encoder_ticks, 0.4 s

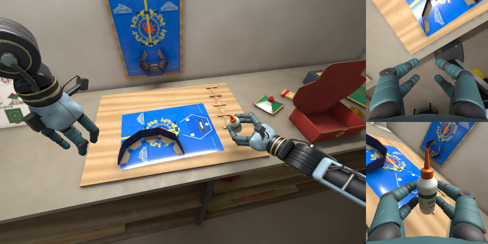R joints 12 69 -38 117 21 -3 97, 533 -187 135, 77 59 -23, 61 -60 52, 31, tips 19 -23 131, 19 24 131, -19 24 131, -19 -24 131. L joints 132 67 -114 125 -69 94 -55, 372 246 254, 0 0 -100, -34 -94 0, 31, tips 19 24 131, 19 -23 131, -19 -23 131, -19 24 131. Torso joints 678. Base. Head 0 47. Camera 133 0 578, 68 0 -73, 0 -100 0
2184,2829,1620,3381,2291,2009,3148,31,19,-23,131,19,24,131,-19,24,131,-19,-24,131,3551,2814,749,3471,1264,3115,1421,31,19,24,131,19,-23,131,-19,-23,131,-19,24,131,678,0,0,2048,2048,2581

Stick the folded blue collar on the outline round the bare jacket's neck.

1994,2917,1693,3328,2467,2250,3319,16,19,-16,129,19,12,128,-19,10,126,-19,-11,127,3551,2813,749,3470,1263,3115,1421,31,19,24,131,19,-24,131,-19,-24,131,-19,24,131,678,0,0,2048,2047,2581
